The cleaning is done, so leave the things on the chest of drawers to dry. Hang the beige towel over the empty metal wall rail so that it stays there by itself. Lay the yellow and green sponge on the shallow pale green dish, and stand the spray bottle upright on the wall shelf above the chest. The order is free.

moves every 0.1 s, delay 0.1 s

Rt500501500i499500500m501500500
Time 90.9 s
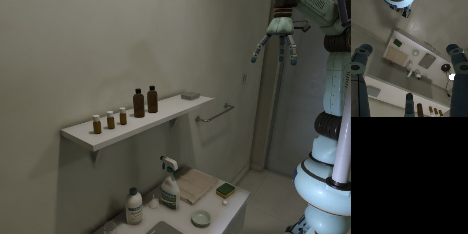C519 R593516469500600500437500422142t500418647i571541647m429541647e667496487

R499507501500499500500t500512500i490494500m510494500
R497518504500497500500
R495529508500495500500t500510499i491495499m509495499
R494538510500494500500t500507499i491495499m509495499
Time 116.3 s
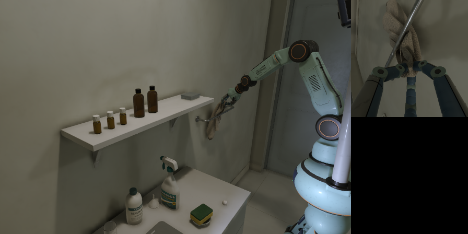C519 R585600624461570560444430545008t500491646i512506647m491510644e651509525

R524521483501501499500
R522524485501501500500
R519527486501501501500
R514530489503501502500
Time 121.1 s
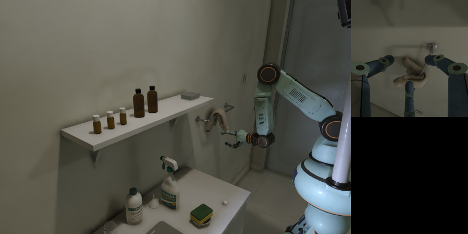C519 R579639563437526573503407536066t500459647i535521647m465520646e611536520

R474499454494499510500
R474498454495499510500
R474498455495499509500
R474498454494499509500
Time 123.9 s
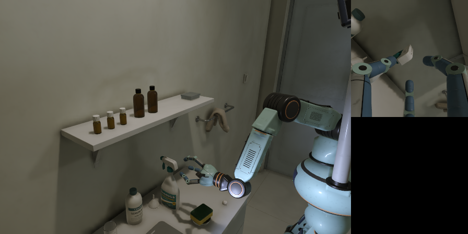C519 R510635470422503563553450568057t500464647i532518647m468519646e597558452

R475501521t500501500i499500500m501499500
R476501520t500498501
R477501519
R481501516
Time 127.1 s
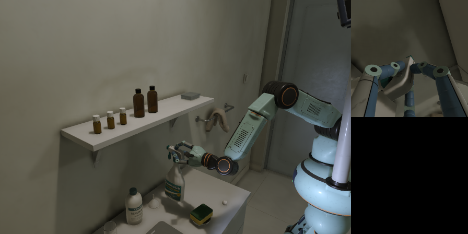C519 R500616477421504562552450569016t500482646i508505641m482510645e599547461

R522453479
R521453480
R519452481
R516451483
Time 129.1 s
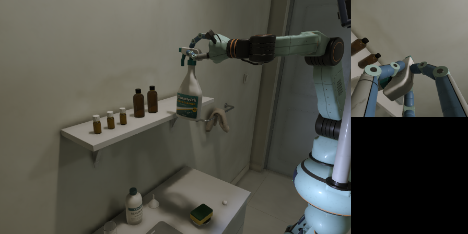C519 R512505463422504562552450569016t500481645i508505642m482509645e637508466

R489473532t499523487i490495494
R488482539
R486489545
R486496548t499523487
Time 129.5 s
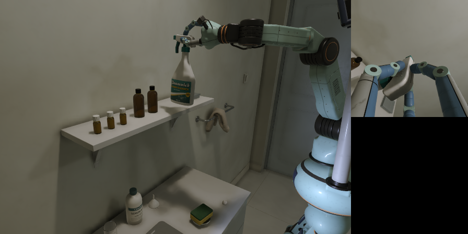C519 R506495478422504562552450569016t500481645i508505642m482509645e635508471

R486502551t499523487
R487506548t499523486i491495494
R488508543t499523486
R490510535t499523487i491495495m527480479
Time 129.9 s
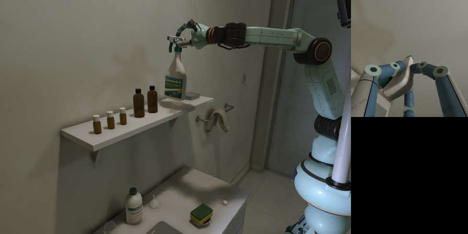C519 R500496498422504562552449569016t500481645i508505642m482509645e633508478

R492510529t499523487m527480478
R495508523t499523487
R496507518t498523487i492496495m527480479
R498507510t498523487m526480479
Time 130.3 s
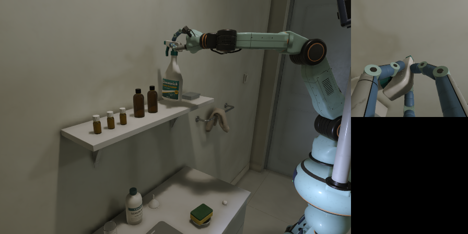C519 R495502512422504562552450569016t500481645i508505642m482509645e631509483

R500507504t498523487
Rt498523487m526480479
Rt498523487i492496496
Rt498523487
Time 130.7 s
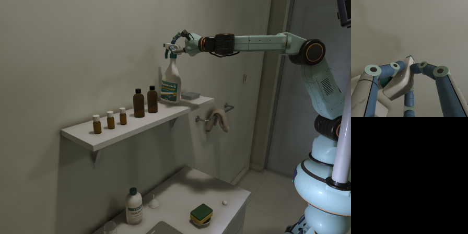C519 R495504514422504562552450569016t500481645i508505642m482509645e631509484

R501499500t498523487i493496496
Rt498523487
R501499500499500499500t498523487
R501500500498500498500t498523487
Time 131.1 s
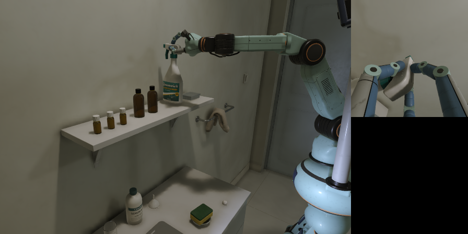C519 R495505514422504562552450569017t500481645i509505642m482510645e631509484

R501500499498500498500t498523486i493496496m527479478
R501500499498500498500t498523486
R501500500498500497500t498523487m526479479
R501501500497500497500t498523487i494497497
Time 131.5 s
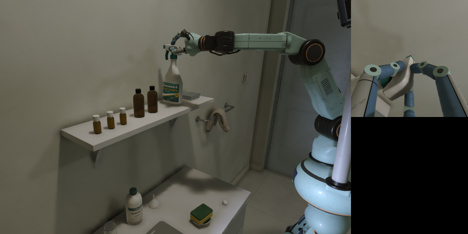C519 R495506514422509562550450571016t500481645i509505642m482509645e630509484

R501502500t498523487
R501503500t498523487
R501504500t498523487m526479478
R501504500t498523487
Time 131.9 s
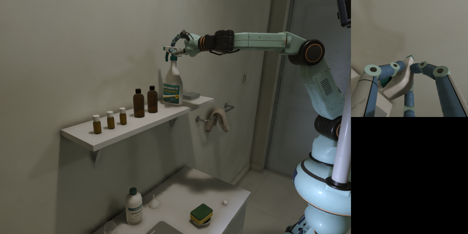C519 R495507514422512561549450572016t500481645i509505642m482509645e630509484

R502504500t498523487
R501505500t498522488m526479479
R500498500t498522488
Rt498522488i494496497m526478478
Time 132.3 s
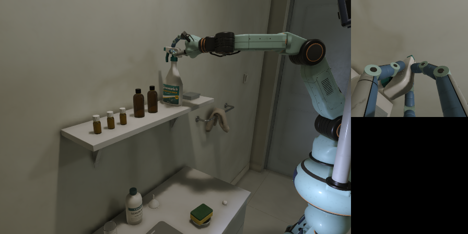C519 R495508514422511561549451572017t500482645i509505642m483510645e631509484

Rt498523487
Rt498523487i495497498
Rt498522487
Rt498522487
R501500500t499515493i497498499m519486488
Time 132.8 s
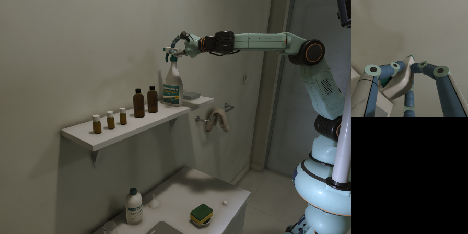C519 R495508514422512561549451572017t500481645i509505642m482510645e630509484

Rt500504499i499500500m505496498
Rt500499500i501501500m499500500
Rt500497500i503502500m497501500
Rt500494500i509505501m495503500
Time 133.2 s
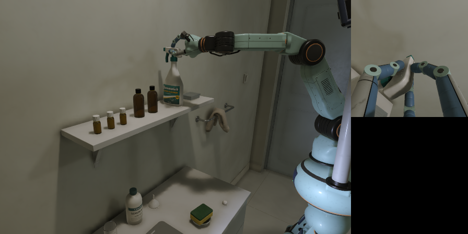C519 R495508514422512561549451572019t500480646i510505642m481511646e630509484

Rt500492500i511507503m493504500
Rt500492500i511506503m496503501
R500500500t500494500i507504503
Rt500499500i505503501
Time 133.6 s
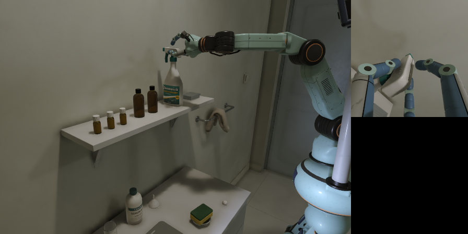C519 R495508514422512561549451572038t500471646i520511645m475514646e630509484

Rt500502500i503502501
hold
hold
hold
R509499493t500491500i508505500m492505500
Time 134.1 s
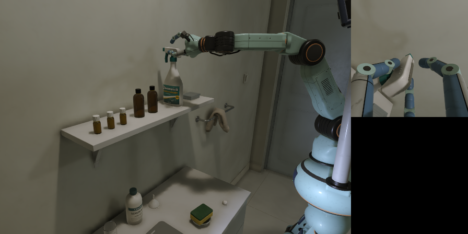C519 R495508514422512561549450572042t500471646i525514646m475514647e630509484

R519497485t500479500i518511500m482510500
R528495477t500478500i519511500m481511500
R532495472i514508500
R530495469t500494500
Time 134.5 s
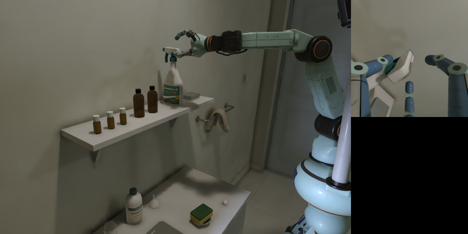C519 R503507508422512561549450572075t500453646i539523647m461522647e638505483

R525496467
R518497471
R511498479
R505498489
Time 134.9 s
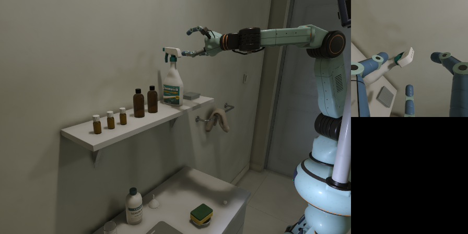C519 R514505495422512561549450572089t500447646i546526647m455526647e647501481

hold
R500500500
hold
hold
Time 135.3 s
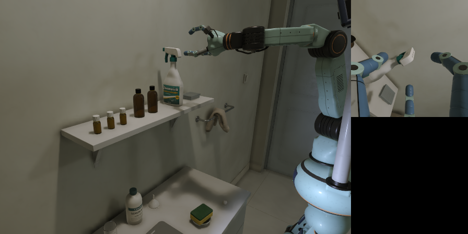C519 R515504492422512561549450572089t500447646i546527647m455526647e647501480

hold
hold
hold
hold
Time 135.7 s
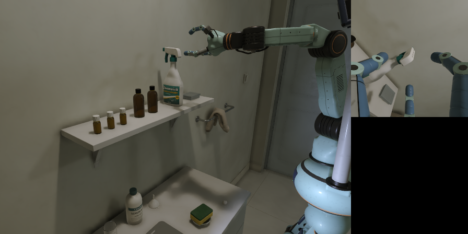C519 R515504492422512561549450572089t500447646i546527647m455526647e647501480

hold
hold
hold
hold
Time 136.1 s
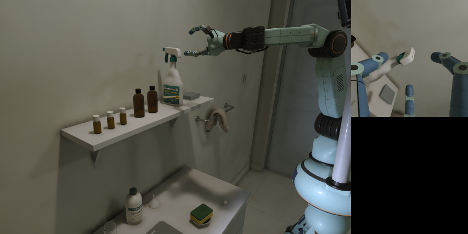C519 R515504492422512561549450572089t500447646i546527647m455526647e647501480

done
